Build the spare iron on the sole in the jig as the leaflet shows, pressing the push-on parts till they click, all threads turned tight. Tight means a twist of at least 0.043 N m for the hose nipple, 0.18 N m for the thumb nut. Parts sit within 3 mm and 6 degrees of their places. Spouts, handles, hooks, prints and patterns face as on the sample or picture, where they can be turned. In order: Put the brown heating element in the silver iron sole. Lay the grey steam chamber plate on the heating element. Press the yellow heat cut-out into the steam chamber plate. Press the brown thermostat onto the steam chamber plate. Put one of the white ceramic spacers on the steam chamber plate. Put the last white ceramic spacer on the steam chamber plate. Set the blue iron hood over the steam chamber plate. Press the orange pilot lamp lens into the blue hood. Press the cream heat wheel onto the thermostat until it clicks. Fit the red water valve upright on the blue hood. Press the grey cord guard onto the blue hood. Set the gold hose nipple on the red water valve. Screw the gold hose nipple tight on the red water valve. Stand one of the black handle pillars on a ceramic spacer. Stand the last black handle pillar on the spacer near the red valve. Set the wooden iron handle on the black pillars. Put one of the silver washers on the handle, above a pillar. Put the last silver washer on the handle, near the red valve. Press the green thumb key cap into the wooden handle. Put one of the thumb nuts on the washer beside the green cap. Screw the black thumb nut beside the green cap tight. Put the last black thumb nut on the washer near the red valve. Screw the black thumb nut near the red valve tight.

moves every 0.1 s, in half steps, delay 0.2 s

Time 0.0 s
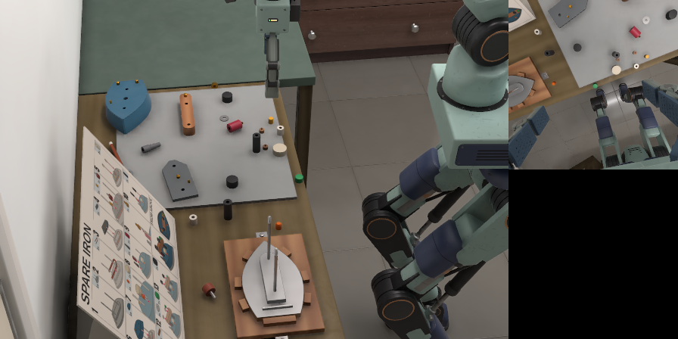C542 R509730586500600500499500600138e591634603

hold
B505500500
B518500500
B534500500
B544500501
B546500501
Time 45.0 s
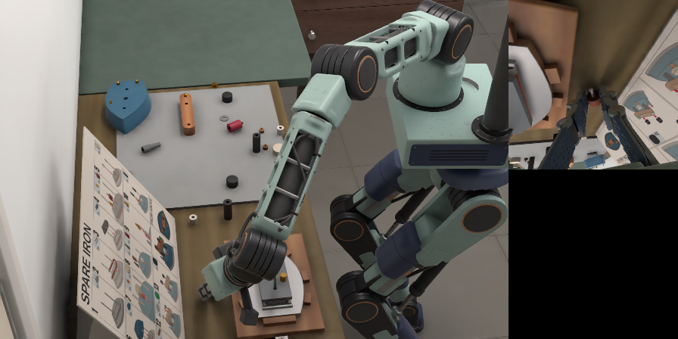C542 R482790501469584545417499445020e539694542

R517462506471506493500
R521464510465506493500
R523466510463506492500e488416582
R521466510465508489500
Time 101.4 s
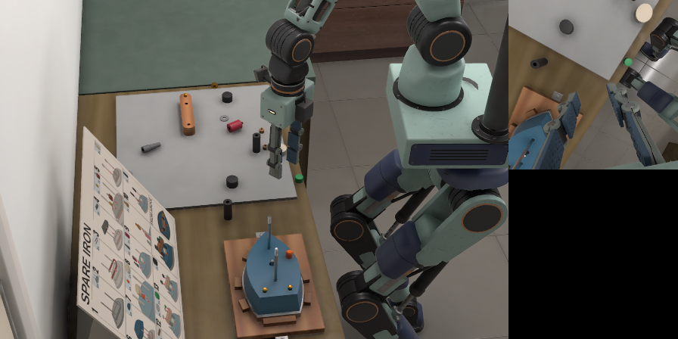C542 R516770570499600500556500583046e565635602

R497532595500466500500
R497532595500466500500
R499532591502468500500
R498528583502472500500
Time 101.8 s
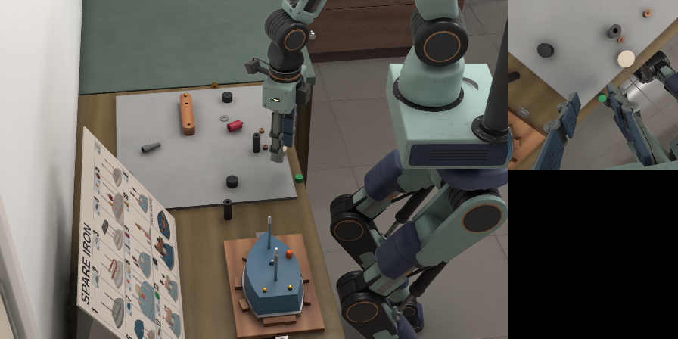C542 R515777590500600499533501594046e562635609

R498522562502478500500
R498512540502486500500
R500506518
hold
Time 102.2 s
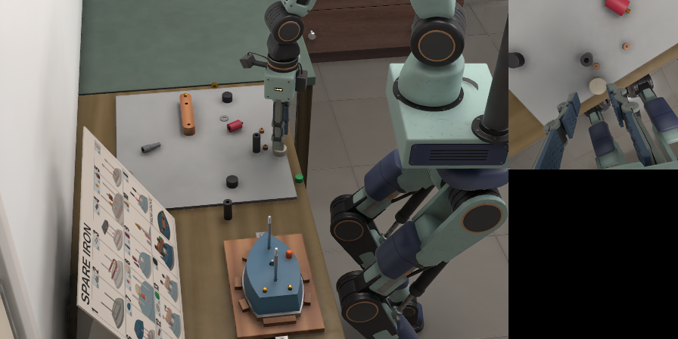C542 R515782604500600500517500599046e559637615

hold
hold
hold
R500510500
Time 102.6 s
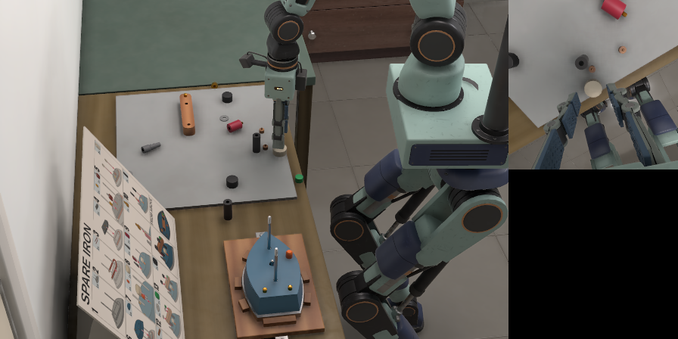C542 R515782605500600500516500599046e559637615

R500522500
R500534500
R502538500
R502528500
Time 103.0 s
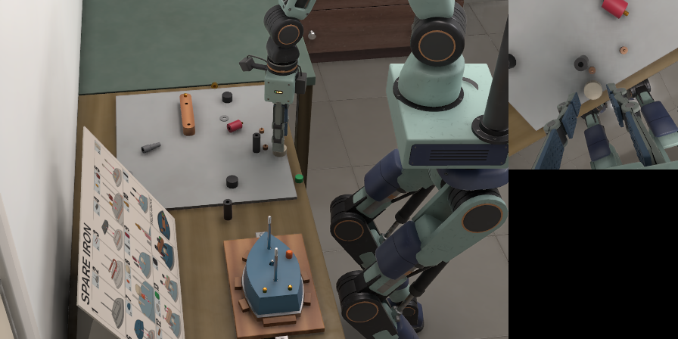C542 R515787605500600500516499599046e554639615

R500516500
R500508500
hold
hold
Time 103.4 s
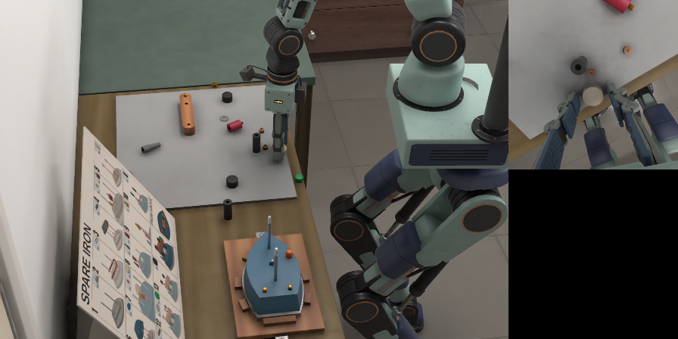C542 R515791605500600500516499599046e550641614

R500498500500500500473
hold
hold
hold
